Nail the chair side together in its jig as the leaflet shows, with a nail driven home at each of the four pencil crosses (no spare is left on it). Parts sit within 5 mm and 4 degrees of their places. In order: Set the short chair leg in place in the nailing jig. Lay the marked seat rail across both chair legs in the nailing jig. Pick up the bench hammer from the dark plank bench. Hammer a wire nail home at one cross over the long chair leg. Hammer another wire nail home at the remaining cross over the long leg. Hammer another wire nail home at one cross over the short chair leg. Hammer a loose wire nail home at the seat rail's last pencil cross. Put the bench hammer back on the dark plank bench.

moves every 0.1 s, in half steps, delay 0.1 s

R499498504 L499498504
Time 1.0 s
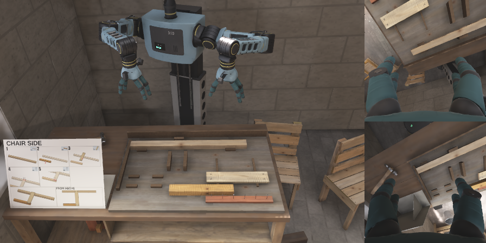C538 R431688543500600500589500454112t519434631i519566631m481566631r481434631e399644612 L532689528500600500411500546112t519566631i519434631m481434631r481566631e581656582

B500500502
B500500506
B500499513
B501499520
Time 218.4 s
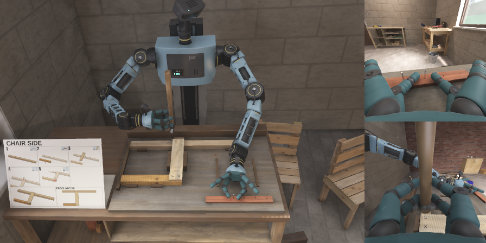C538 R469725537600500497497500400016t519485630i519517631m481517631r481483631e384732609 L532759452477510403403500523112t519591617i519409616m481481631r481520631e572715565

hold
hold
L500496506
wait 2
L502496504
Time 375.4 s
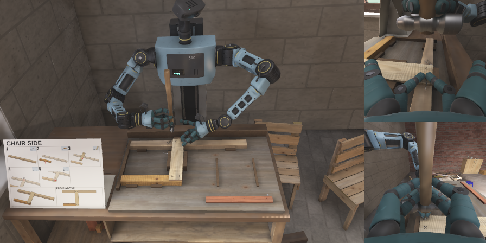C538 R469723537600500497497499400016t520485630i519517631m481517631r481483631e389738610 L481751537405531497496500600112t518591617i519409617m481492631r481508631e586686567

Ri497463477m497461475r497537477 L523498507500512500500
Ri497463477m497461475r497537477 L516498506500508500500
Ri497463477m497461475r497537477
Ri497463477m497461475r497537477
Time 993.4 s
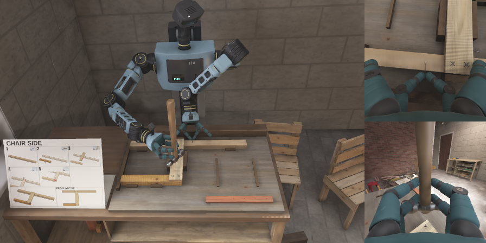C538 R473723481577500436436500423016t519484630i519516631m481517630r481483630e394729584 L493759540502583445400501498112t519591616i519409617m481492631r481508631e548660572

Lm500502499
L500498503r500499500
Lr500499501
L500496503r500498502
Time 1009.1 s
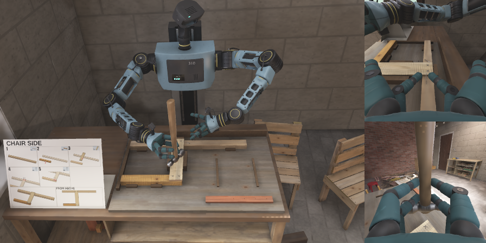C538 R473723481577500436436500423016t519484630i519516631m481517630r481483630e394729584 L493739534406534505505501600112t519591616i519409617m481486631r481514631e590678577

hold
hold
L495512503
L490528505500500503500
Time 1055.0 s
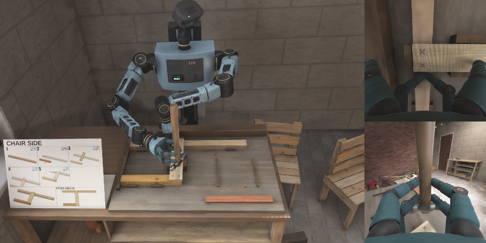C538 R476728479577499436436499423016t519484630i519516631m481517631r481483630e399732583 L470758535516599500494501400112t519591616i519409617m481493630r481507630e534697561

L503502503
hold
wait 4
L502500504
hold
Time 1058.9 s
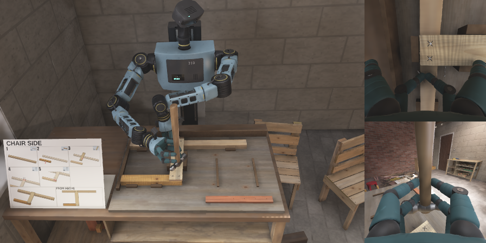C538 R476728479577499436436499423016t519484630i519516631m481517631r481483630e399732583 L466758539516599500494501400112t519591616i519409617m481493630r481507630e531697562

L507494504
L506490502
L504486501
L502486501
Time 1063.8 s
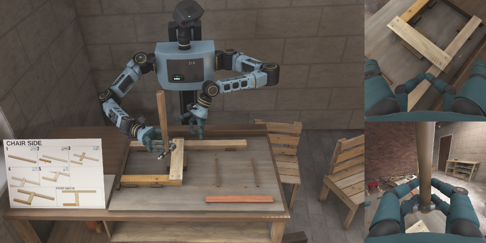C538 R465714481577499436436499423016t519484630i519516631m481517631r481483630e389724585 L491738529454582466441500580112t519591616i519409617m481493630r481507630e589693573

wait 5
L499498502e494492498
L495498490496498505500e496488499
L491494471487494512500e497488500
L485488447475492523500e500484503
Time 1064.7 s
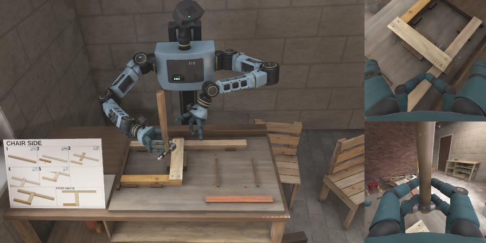C538 R465714481577499436436499423016t519484630i519516631m481517631r481483630e389724585 L490738527452580463439501580112t519591616i519409617m481493630r481507630e589691573

L482482432467496532500e503480505
L482474429462502538500e503470508
L485468440461512543500e508470512
L493468462464526543500e508466515
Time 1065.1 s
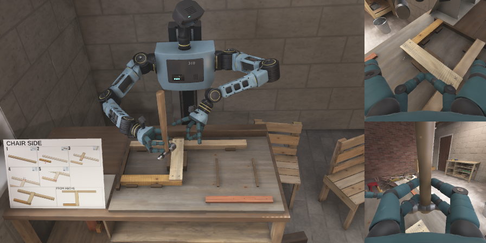C538 R465714481577499436436499423016t519484630i519516631m481517631r481483630e389724585 L487734515440562450438504578112t519591616i519409617m481493630r481507630e589688574

L501478493470540538500e507462516
L515494523478550529500e508464518
L528512550490556518500e508468518
L541524566502554507500e506468518
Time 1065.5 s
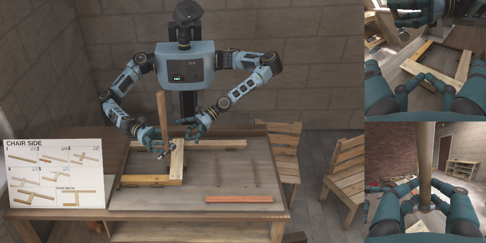C538 R465714481577499436436499423016t519484630i519516631m481517631r481483630e389724585 L488731516415537462461507592112t519591616i519409617m481493630r481507630e592680578

L548532570511550499500e504474514
L547530562512540495500e499478510
L536522544511528493500e500488506
L519512527e496490502
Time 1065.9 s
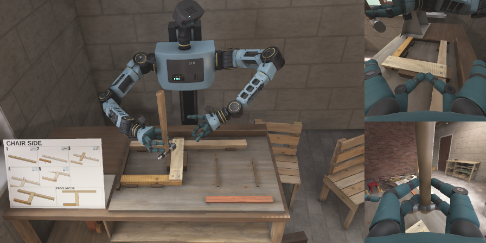C538 R465714481577499436436499423016t519484630i519516631m481517631r481483630e389724585 L496736527409539487486501599112t519591616i519409617m481493630r481507630e593676581

Le494496498
L502500504501502498500
hold
hold
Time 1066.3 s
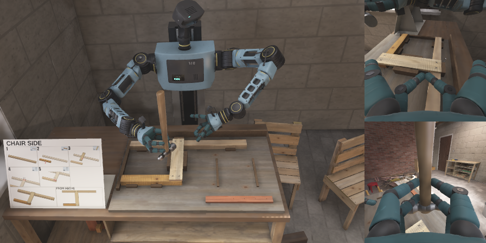C538 R465714481577499436436499423016t519484630i519516631m481517631r481483630e389724585 L496737528409541490489500599112t519591616i519409617m481493630r481507630e593675581

L500504487499498502500
L502510470500494503500
L504522440500486506500
L508532414499480507500
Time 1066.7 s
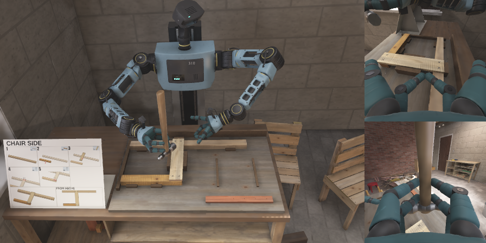C538 R465714481577499436436498423016t519484630i519516631m481517631r481483630e389724585 L497738524409540488487499599112t519591616i519409617m481493630r481507630e592676580

L509538397499478510500
L506538395501478508500
L494536403500482506500
L482532413502486504500
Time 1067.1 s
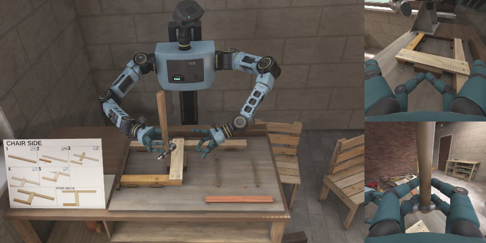C538 R465714481577500436436499423016t519484630i519516631m481517631r481483630e389724585 L497746504409535477474498597112t519591616i519409617m481493630r481507630e585687571

L471530423502490504500
L468528430500492503500
L465526436502494501500
L467526443502494501500
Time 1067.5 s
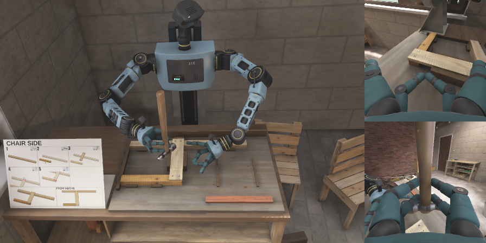C538 R465714481577500436436499423016t519484630i519516631m481517631r481483630e389724585 L492751490410534474471496595112t519591616i519409617m481493630r481507630e573694564

L471524457
L477524472500496500500
L482522484
L484522491
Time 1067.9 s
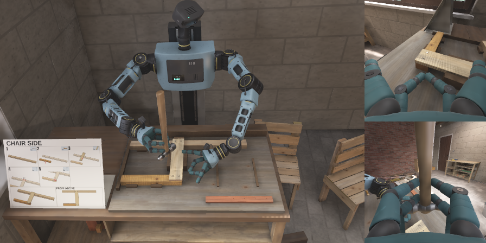C538 R465714481577499436436499423016t519484630i519516631m481517631r481483630e389724585 L488756484410534473469495595112t519591616i519409617m481493630r481507630e564701561

L488516495
L493512496
hold
hold
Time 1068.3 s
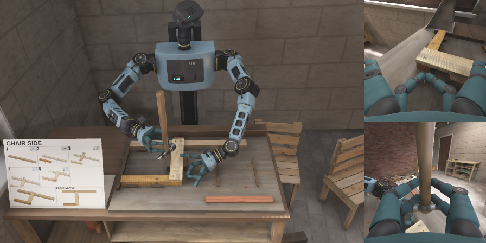C538 R465714481577499436436499423016t519484630i519516631m481517631r481483630e389724585 L486759482410534472469495595112t519591616i519409617m481493630r481507630e561703561

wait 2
L499500504
L496504502
L494506500
L493506499
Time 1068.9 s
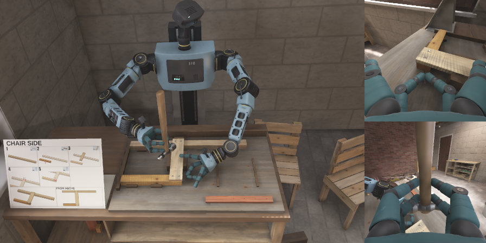C538 R465714481577499436436499423016t519484630i519516631m481517631r481483630e389724585 L485759482410534472468495595112t519591616i519409617m481493630r481507630e560704561

L492506501
L492506501497500500500
L493506502
L496506502
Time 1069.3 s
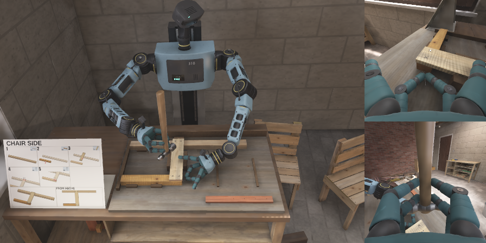C538 R465714481577499436436499423016t519484630i519516631m481517631r481483630e389724585 L484761481410534472469495595112t519591616i519409617m481493630r481507630e558707561

hold
L500502503
L502502504
L500502506
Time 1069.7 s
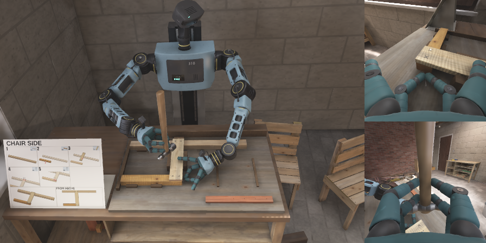C538 R465714481577499436436499423016t519484630i519516631m481517631r481483630e389724585 L483762481410534472469496595112t519591616i519409617m481493630r481507630e557707561

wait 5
L502496504
hold
hold
hold
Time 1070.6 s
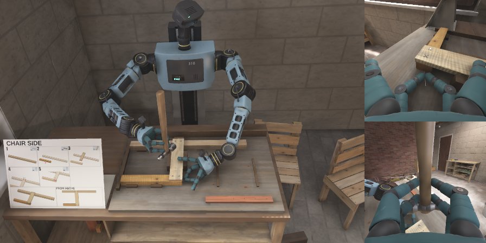C538 R465714481577499436436499423016t519484630i519516631m481517631r481483630e389724585 L483762481410534472469496595112t519591616i519409617m481493630r481507630e557707561

L502498504
hold
L502500504
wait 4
L502500504
hold
Rt500524488i500463476r500536478
hold
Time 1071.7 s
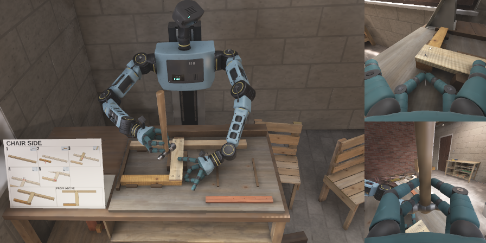C538 R465714481577499436436499423016t519484630i519516631m481517631r481483630e389724585 L483763481410534472469496595112t519591616i519409617m481493630r481507630e557708561

Lm500503499
Lm500505498
Lm500507497
Lm500508497
Lm500510496
Lm500507497
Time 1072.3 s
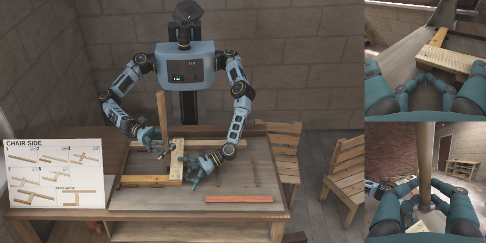C538 R465714481577499436436499423016t519484630i519516631m481517631r481483630e389724585 L483763481410534472469496595112t519591616i519409617m481495629r481508630e557708561

L500500506m500502499r500497499
Lm500497501r500495499
Lm500495502r500494499
L500500503m500493502r500493498
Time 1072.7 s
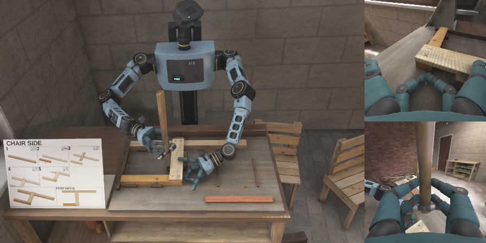C538 R465714481577499436436499423016t519484630i519516631m481517631r481483630e389724585 L483763482410534472469496595112t519591616i519409617m481497628r481506629e557708561

Lm500493502r500493498
Lr500495498
Lm500497501r500498498
Lm500500501r500502499
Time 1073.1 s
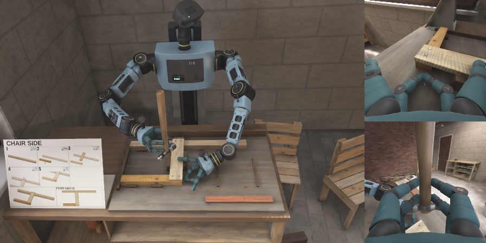C538 R465714481577499436436499423016t519484630i519516631m481517631r481483630e389724585 L483763482410534472469496595112t519591616i519409617m481492630r481501628e557708561

Lm500503500r500506500
Lm500505500r500508501
Lm500506499r500510502
Lm500507498r500505502
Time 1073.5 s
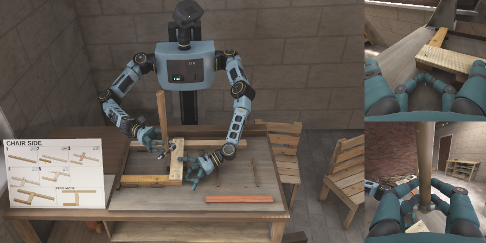C538 R465714481577499436436499423016t519484630i519516631m481517631r481483630e389724585 L483763481410534472468496595112t519591616i519409617m481494630r481507628e557708561

Lm500507497r500499501
Lm500506496r500495500
Lm500503497
Lm500501497r500495499
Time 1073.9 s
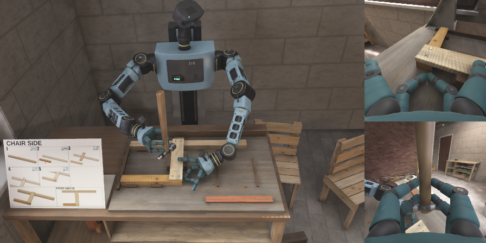C538 R465714481577499436436499423016t519484630i519516631m481517631r481483630e389724585 L483763481410534472468496595112t519591616i519409617m481497629r481509630e557708561

Lm500498499r500493498
Lm500495501r500491497
L503498503m500493503r500488496
L503496503m500493504r500489495
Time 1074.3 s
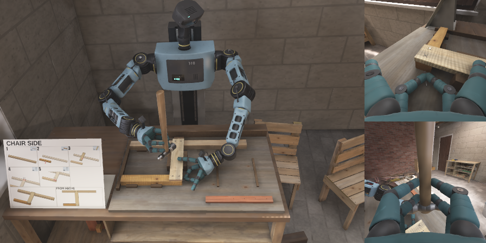C538 R465714481577499436436499423016t519484630i519516631m481517631r481483630e389724585 L483763482410534472469496595112t519591616i519409617m481496627r481506630e557708561

Lm500496503
Lm500500502r500499499
Lm500505499r500505501
L500498503m500506498r500506502
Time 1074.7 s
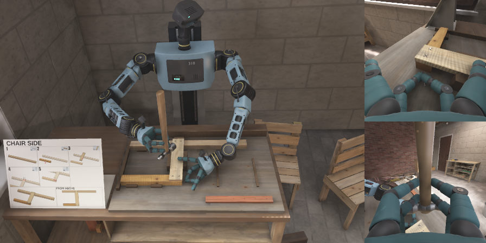C538 R465714481577499436436499423016t519484630i519516631m481517631r481483630e389724585 L483763481410534472469496595112t519591616i519409617m481489632r481499627e557708561

Lm500508497
Lm500509495
hold
Lm500504498
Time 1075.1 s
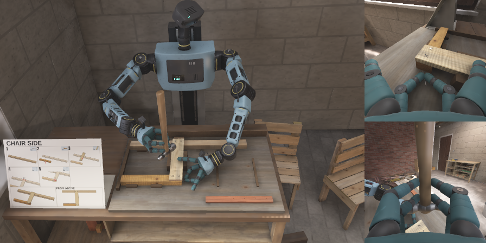C538 R465714481577499436436499423016t519484630i519516631m481517631r481483630e389724585 L483763481410534472469496595112t519591616i519409617m481493630r481506629e557708561

L502496504m500502499
hold
hold
L502498504
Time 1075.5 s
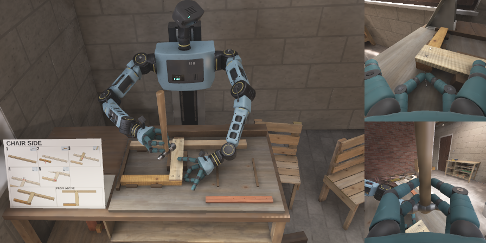C538 R465714481577499436436499423016t519484630i519516631m481517631r481483630e389724585 L483763481410534472469496595112t519591616i519409617m481493630r481507630e557708561

L502500504500498500500
L503500503500496500500
L502498501500494500500
L503498500500492500500
L503498500500490500500
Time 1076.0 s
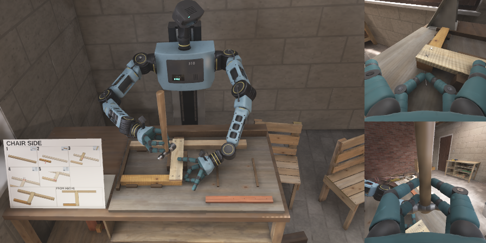C538 R465714481577499436436499423016t519484630i519516631m481517631r481483630e389724585 L483763481411534469465496594112t519591616i519409617m481494629r481507630e558707561

L504498501500488500500
L506498500500486500500
L506498500500486500500
L504498501500486500500
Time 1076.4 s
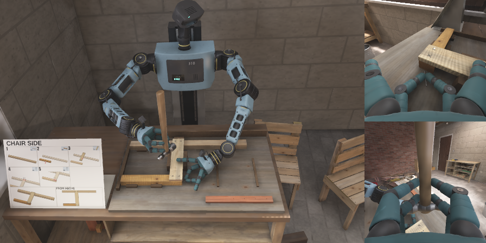C538 R465714481577499436436499423016t519484630i519516631m481517631r481483630e389724585 L484763480414534463459495591112t519591616i519409617m481494629r481507630e561706561

L504498501500486500500
L504498501500486500500
L504498501500486500500
L503498503500486500500
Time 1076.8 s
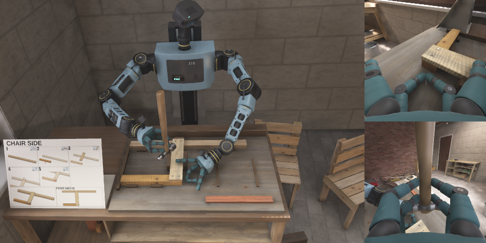C538 R465714481577499436436499423016t519484630i519516631m481517631r481483630e389724585 L484763480417534456451495587112t519591616i519409617m481494629r481507630e564706562

L506498502500486500500
L505498504498488499500
hold
L502498504
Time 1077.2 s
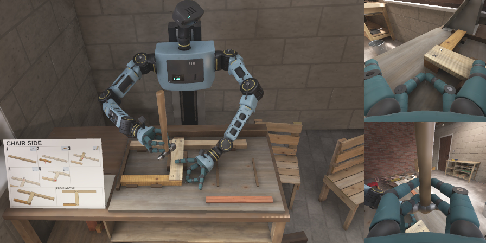C538 R465714481577499436436499423016t519484630i519516631m481517631r481483630e389724585 L485763479422535449444496583112t519591616i519409617m481494629r481507630e568707563

hold
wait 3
L502498504
L503498505
hold
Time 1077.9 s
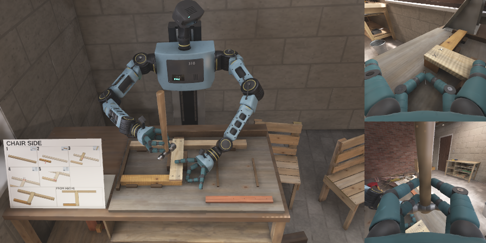C538 R465714481577499436436499423016t519484630i519516631m481517631r481483630e389724585 L485763479422534448444496583112t519591616i519409617m481494629r481507630e568707563

Rm501462475 L505498507
L506498508
L506498508
L503498508
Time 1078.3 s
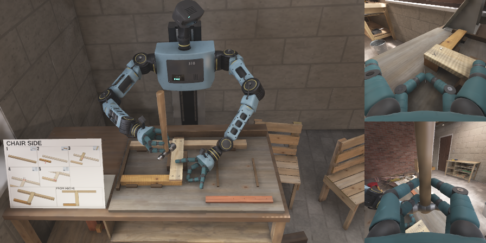C538 R465714481577499436436499423016t519484630i519516631m481517631r481483630e389724585 L486763480422535448444496583112t519591616i519409617m481494629r481507630e570707563

L503498508
L503498508
L506498508
L506498508
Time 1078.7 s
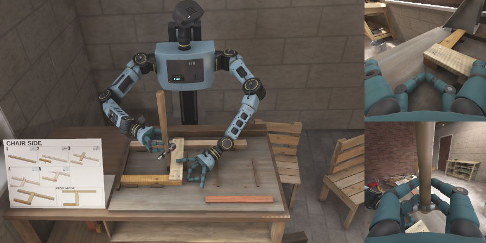C538 R465714481577499436436499423016t519484630i519516631m481517631r481483630e389724585 L487763481422535448444496583112t519591616i519409617m481494629r481507630e571707564

hold
hold
hold
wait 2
L499498502
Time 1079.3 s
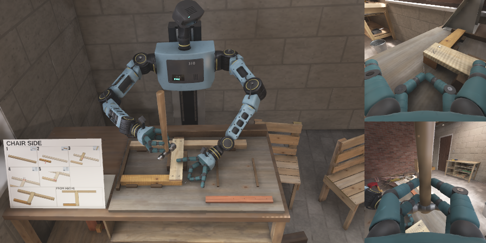C538 R465714481577499436436499423016t519484630i519516631m481517631r481483630e389724585 L487763481422534448444496583112t519591616i519409617m481493629r481507630e572707564

L496498499
L494498498
L494498498
L496498499
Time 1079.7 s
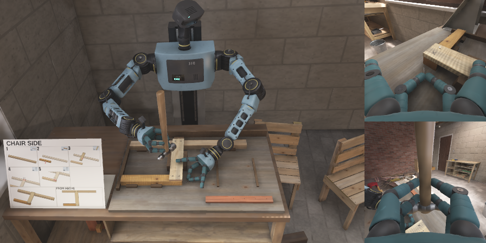C538 R465714481577499436436499423016t519484630i519516631m481517631r481483630e389724585 L486763481422534448444496583112t519591616i519409617m481493629r481507630e570707564

L496498499
L496498499
L494498498
L494498498499498502500
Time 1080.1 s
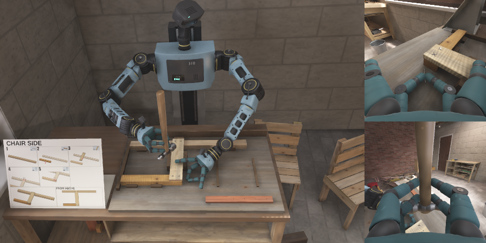C538 R465714481577499436436499423016t519484630i519516631m481517631r481483630e389724585 L486763480422534448444496583112t519591616i519409617m481493629r481507630e569707563

L498498499500496500500
L503498500500494500500
L504498501500494500500
L506498500500494500500
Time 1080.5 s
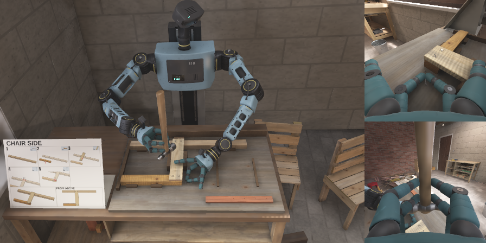C538 R465714481577499436436499423016t519484630i519516631m481517631r481483630e389724585 L485763479423534446442496581112t519591616i519409617m481493629r481507630e569708563

L504498501500492500500
L503498500500492500500
L503498500499492502500
L506498500499494502500
